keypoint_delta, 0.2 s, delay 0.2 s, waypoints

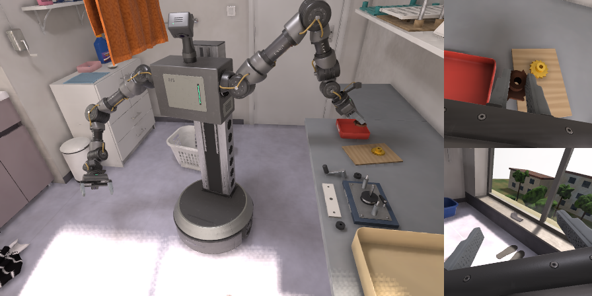R -644 807 879, 48 7 -87, -78 -41 -46, 110. L 583 560 1002, 72 67 -17, -23 1 -97, 23. Base. Camera 1514, -4 56 83, 100 7 0

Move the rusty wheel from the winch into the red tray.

R500500500 L512517546517495549501495504 B500500500
